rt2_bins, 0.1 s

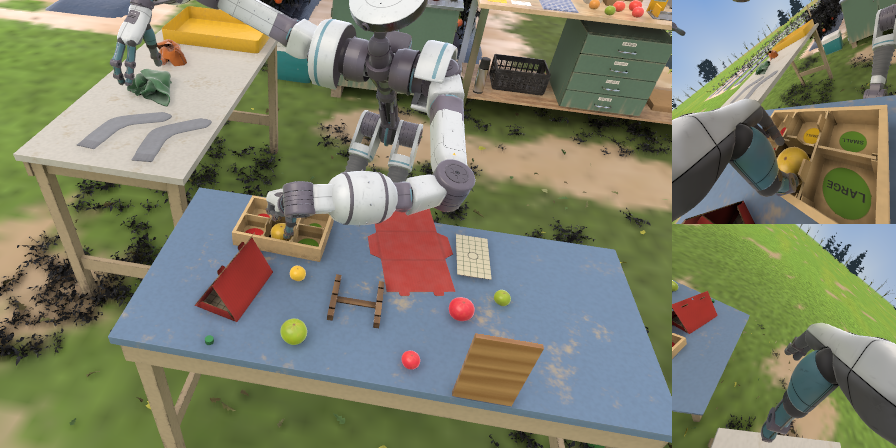R 643 -559 419, 0 0 -100, 100 0 0, 119, tips 21 -14 152, 30 130 154, 6 130 155. L 718 -75 72, -8 -11 -99, 57 81 -14, 36, tips 21 -18 153, 21 -95 154, 9 -53 90. Base. Camera 1735 455 1074, -71 -25 -65, -38 92 6

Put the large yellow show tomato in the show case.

0 128 128 128 128 128 128 0 128 128 128 128 128 128 128 128 128 129 128 126 131 124 128 182 128 128 128 128 130 128 128 128 128 128 128 128
